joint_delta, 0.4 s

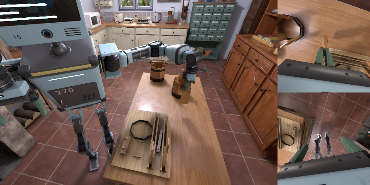R joints 127 27 -67 103 -70 115 -98, 417 -113 1185, 0 0 -100, 0 -100 0, 110. L joints 104 106 -76 91 93 -95 45, 284 684 1007, -1 0 -100, 86 -51 0, 8. Torso joints 436. Base. Camera 836 159 1510, -75 26 -61, 34 94 -2

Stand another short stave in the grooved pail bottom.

R499500499500500500500500 L502538461364497527609492 B500500500
